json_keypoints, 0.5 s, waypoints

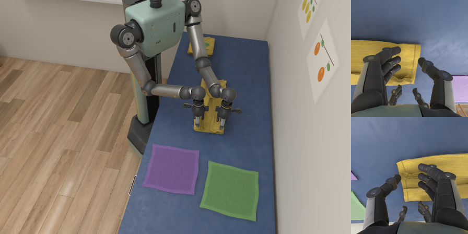R 516 -59 839, 4 5 -100, -66 75 1, 37, tips 0 -28 145, 23 27 147, 0 27 147, -23 27 147. L 618 32 841, 0 -5 -100, 65 -76 4, 37, tips 0 28 145, 23 -27 147, 0 -27 147, -23 -27 147. Base. Camera 1202 -803 2071, -49 41 -77, 63 77 0
{"right": {"points": [511.4, -65.0, 959.1, 535.1, -80.6, 839.1, 497.6, -37.6, 839.6], "thumb": [0.0, -28.1, 145.3], "index": [23.0, 26.7, 146.6], "middle": [0.0, 26.7, 146.9], "ring": [-23.0, 26.7, 147.1]}, "left": {"points": [618.4, 38.2, 961.3, 637.0, 10.2, 842.6, 600.0, 53.6, 840.3], "thumb": [0.0, 28.2, 145.2], "index": [23.0, -26.8, 146.7], "middle": [0.0, -26.6, 146.8], "ring": [-23.0, -26.5, 147.0]}, "base": [0.0, 0.0, 0.000]}

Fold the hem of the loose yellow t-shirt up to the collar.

{"right": {"points": [514.8, -58.6, 924.3, 536.7, -77.5, 804.1, 497.9, -33.0, 804.5], "thumb": [0.0, -28.3, 145.3], "index": [23.0, 27.7, 146.6], "middle": [0.0, 27.7, 146.9], "ring": [-23.0, 26.9, 147.0]}, "left": {"points": [613.2, 30.4, 926.2, 631.6, 6.0, 806.5, 593.3, 50.9, 806.0], "thumb": [0.0, 28.8, 145.2], "index": [23.0, -27.4, 146.7], "middle": [0.0, -27.2, 146.8], "ring": [-23.0, -27.5, 147.0]}, "base": [0.2, -0.2, 0.000]}
